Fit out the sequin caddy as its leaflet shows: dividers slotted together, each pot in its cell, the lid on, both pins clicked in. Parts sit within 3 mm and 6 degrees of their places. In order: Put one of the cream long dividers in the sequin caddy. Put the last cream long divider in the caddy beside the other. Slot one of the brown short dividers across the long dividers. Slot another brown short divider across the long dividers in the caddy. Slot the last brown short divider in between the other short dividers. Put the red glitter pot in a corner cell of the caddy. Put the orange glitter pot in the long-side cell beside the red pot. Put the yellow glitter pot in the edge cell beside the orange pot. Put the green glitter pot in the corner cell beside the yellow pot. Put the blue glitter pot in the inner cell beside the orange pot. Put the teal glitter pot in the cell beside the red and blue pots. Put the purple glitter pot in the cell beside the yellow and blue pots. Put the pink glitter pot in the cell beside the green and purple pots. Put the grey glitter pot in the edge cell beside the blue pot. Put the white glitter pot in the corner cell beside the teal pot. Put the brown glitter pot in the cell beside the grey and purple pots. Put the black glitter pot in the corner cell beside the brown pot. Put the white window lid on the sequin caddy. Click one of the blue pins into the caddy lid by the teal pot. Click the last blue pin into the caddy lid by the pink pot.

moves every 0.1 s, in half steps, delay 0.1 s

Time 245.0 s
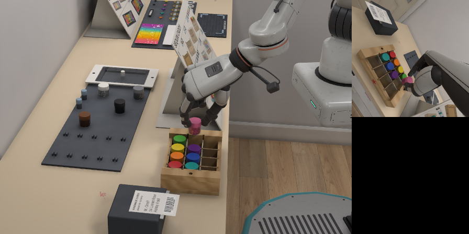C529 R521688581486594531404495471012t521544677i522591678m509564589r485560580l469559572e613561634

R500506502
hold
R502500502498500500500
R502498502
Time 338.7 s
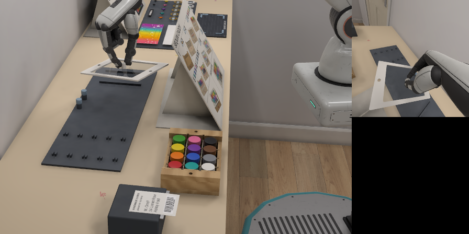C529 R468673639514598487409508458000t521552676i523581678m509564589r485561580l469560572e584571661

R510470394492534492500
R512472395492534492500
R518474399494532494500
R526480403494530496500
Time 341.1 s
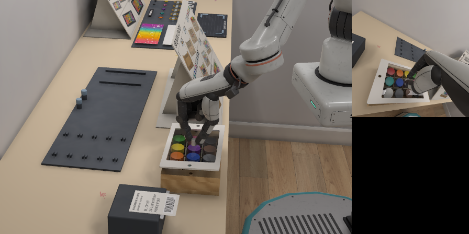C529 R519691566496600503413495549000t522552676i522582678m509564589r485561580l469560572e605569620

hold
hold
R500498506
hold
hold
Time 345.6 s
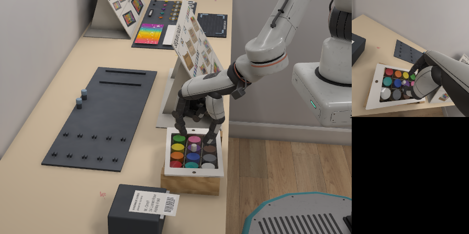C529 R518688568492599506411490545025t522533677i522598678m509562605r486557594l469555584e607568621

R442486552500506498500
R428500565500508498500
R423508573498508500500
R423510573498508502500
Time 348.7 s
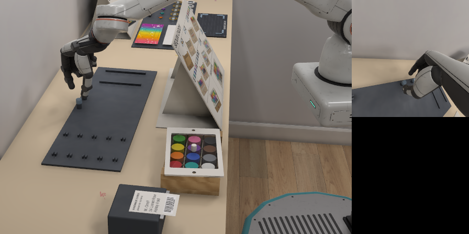C529 R434697644497600503430495571024t522535677i522598678m509562605r486557594l469555584e559600642

hold
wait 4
R504504504
R504512506
R504524504
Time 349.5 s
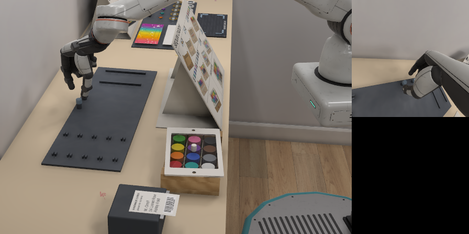C529 R434698644497600504430495571024t522535677i522598678m509562605r486557594l469555584e559600642

R502534502498500500500
R502530500
R502518502
hold
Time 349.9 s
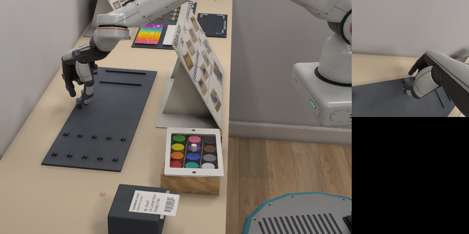C529 R435704644497600503430496571024t522535677i522598678m509562605r486557594l469555585e558602642

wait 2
Rt500502500i500498500
Rt500505500i500496500
hold
Rt500505500i500496500
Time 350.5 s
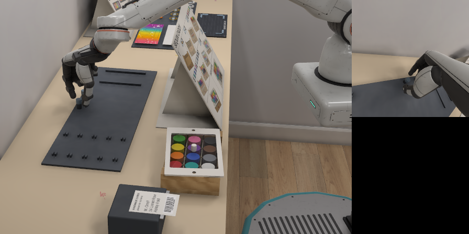C529 R435705644497600503430496571021t522537677i522596678m509562605r486557594l469555585e558603642

Rt500505500i500496500
Ri500496500
Rt500504500i500495500
Rt500504500i500495500
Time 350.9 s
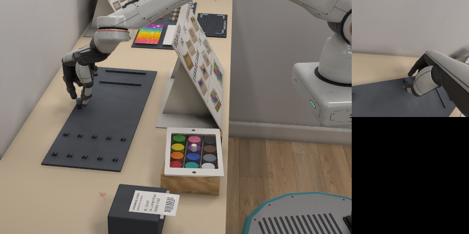C529 R435705644497600503430496571012t522543677i522592678m509562605r486557594l469555584e558603642

Rt499504500i500495500
Rt499505500i500495500
Rt499505500i500495500
Rt500505500i500495500
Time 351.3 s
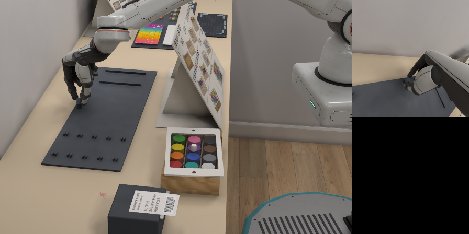C529 R435705644497600503430496571004t521548677i522586678m509562605r486557594l469555585e558603642

Rt501503499i501497499
Rt501506497i501493497m500500497r500500497l501501498
Rt501510496i502490496m500499495r500500496l501501496
Rm500500495r500500496
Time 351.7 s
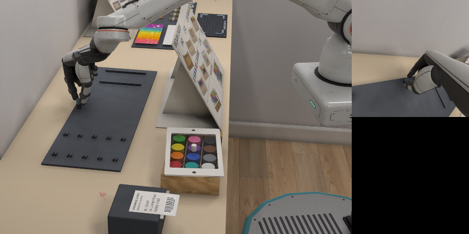C529 R435705644497600503430496571002t521549677i523584678m509562604r486557593l470555584e558603642

Rm500500495r500500496l501501496
Rm500500496r500500496l501501497
Rm500500496r500501496l501501497
Rm500500496r500501496l500501497
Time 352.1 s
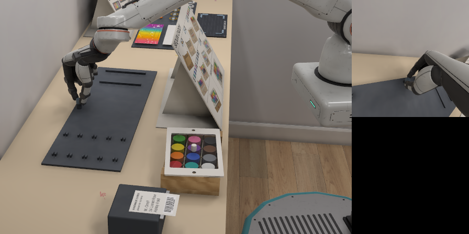C529 R435705644497600503430496571001t521550676i523583678m509562598r486557587l470557579e558603642

Rm500500496r500501496l500501497
Rm500500496r500501496l500501497
R502500500m500501496r499501497l500501497
hold
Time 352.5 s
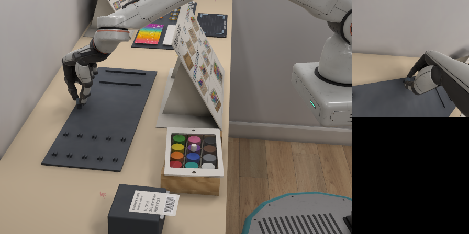C529 R435705644497600503430496571001t521550676i523583678m510562593r486558583l470558575e558603642

R502498502m500502498r499502498
hold
hold
hold
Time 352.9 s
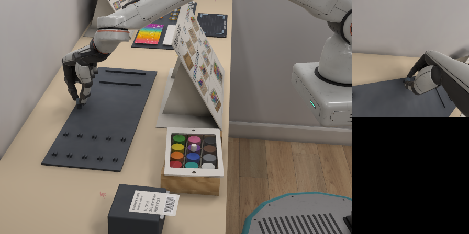C529 R435705644497600503430496571002t521550676i523584678m510564589r485560580l469559573e558603642

R502496500
R502486500
R502474500
R504458498
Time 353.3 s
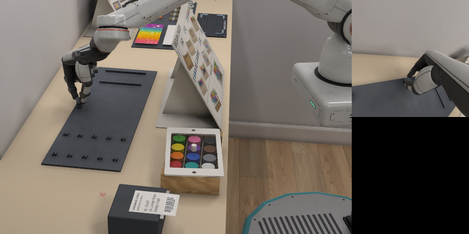C529 R435704644497600503430496571002t521550676i523584678m510564589r485560580l469559573e558602642

R510450492
R525454473
R542468452
R557480432
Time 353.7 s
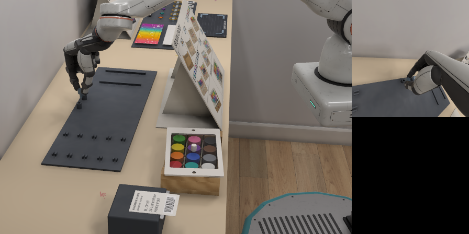C529 R438694640496600502430496571003t521550676i523584678m510564589r485560580l469559573e561597641

R565490421
R569494417t502509498r500501499
R569494417
R569494417
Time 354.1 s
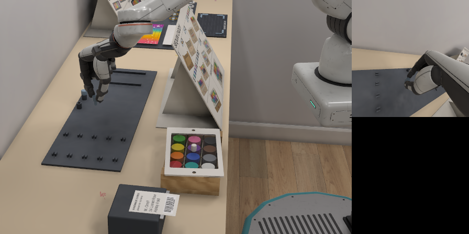C529 R452692623496600503430495571003t521550676i523583678m510564589r486560580l469559573e569588635

R567494417500498496500
R569494419
R569494419
R569494417
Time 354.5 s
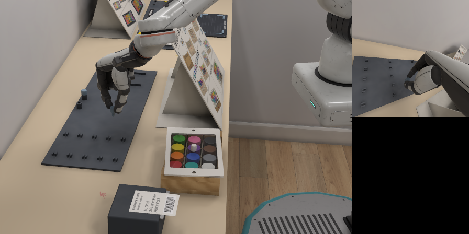C529 R466691605496600503430495571003t522550676i523583678m510564589r486561580l469559573e577583628

R569494417500498498500
R571494415
R569492417
R569494417
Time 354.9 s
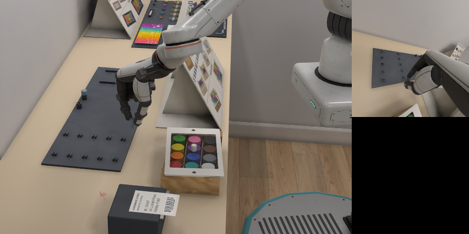C529 R481690586496600503429495570003t522550676i523583678m510564589r486561580l469559573e584581621

R569496417
R569494417
R569494417
R569494417
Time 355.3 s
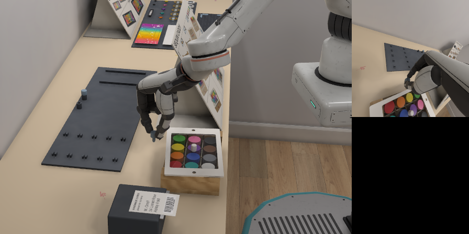C529 R495689568496600504429495570003t522550676i523583678m510564589r486561580l469559573e590581614

R569494417500498498500
R567494419
R563498425
R550506442
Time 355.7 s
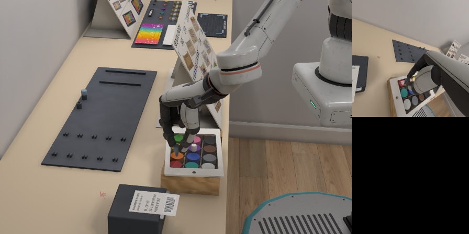C529 R510688550496600504429494570003t522550676i523583678m510564589r486561580l469559573e595583606

R534510459498498498500
R519510479
R506506496
R500504502
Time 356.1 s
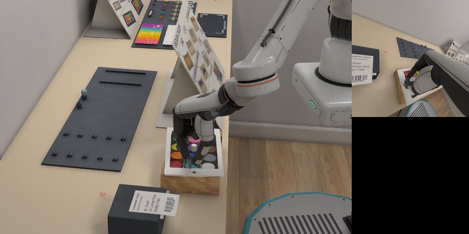C529 R516690542497600504428495569003t522550676i523583678m510564589r486561580l469559573e598586601

R500504502
R502500502
hold
hold
hold
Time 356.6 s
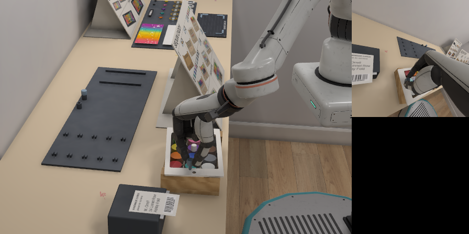C529 R516691542497600503428496569003t522550676i523583678m510564589r486561580l469559573e598586601

hold
hold
hold
R502498504
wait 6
R506500502t503514496i502487496
R510500502t503517495i502485495
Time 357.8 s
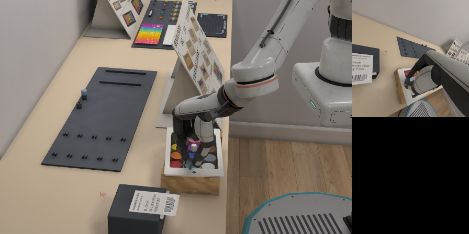C529 R516691543497600503428496569003t522550676i523583678m510564589r486561580l469559573e598586601

R512502502i502484495
R514502501498500502500
R510504502
R504502502
